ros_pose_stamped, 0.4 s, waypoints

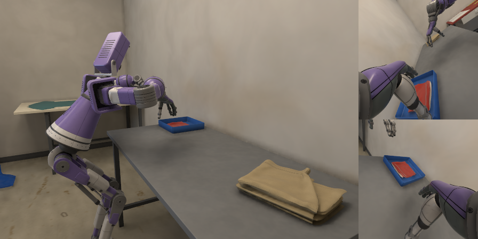R 414 -182 974, 0 0 -100, 91 42 0, 96, tips 15 -12 123, 21 106 124, 4 106 126, -13 106 121. L 484 219 1003, 18 -22 -96, -36 89 -28, 96, tips 15 12 123, 21 -106 124, 4 -106 126, -13 -106 122. Base. Camera -173 -1498 1273, 45 87 -22, 89 -46 -1
right_pose: {position: {x: 0.4137, y: -0.1818, z: 0.9736}, orientation: {x: -0.538, y: -0.843, z: 0.002, w: 0.001}}
right_gripper: {position: 0.0960}
right_thumb: {thumb_x: 0.0148, thumb_y: -0.0123, thumb_z: 0.1228}
right_index: {index_x: 0.0210, index_y: 0.1059, index_z: 0.1241}
right_middle: {middle_x: 0.0040, middle_y: 0.1064, middle_z: 0.1256}
right_ring: {ring_x: -0.0129, ring_y: 0.1063, ring_z: 0.1213}
left_pose: {position: {x: 0.4840, y: 0.2192, z: 1.0032}, orientation: {x: -0.194, y: 0.970, z: -0.129, w: 0.067}}
left_gripper: {position: 0.0960}
left_thumb: {thumb_x: 0.0148, thumb_y: 0.0121, thumb_z: 0.1229}
left_index: {index_x: 0.0212, index_y: -0.1058, index_z: 0.1239}
left_middle: {middle_x: 0.0039, middle_y: -0.1063, middle_z: 0.1255}
left_ring: {ring_x: -0.0129, ring_y: -0.1062, ring_z: 0.1216}
base: {forward: 0.0000, left: 0.0000, turn_left: 0.000}

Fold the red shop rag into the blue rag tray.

finished: true
